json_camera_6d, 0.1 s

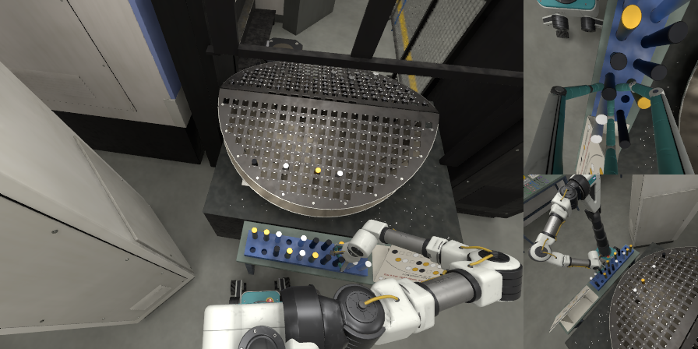R 369 393 1171, 1 48 88, 42 -80 44, 23, tips 0 -22 199, 15 8 199, -14 8 199. Base. Camera 1366, -1 -48 -88
{"arm": {"position": [0.369, 0.393, 1.171], "rotation": [-0.910, -0.359, 0.210, 0.415, -0.798, 0.436], "gripper": 0.023, "thumb": [0.000, -0.022, 0.199], "index": [0.015, 0.008, 0.199], "middle": [-0.014, 0.008, 0.199]}, "base": [0.000, 0.000, 0.000]}

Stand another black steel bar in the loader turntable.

{"arm": {"position": [0.369, 0.392, 1.168], "rotation": [-0.910, -0.359, 0.210, 0.415, -0.798, 0.436], "gripper": 0.025, "thumb": [0.000, 0.010, 0.186], "index": [-0.023, -0.014, 0.179], "middle": [0.025, -0.015, 0.178]}, "base": [0.000, 0.000, 0.000]}
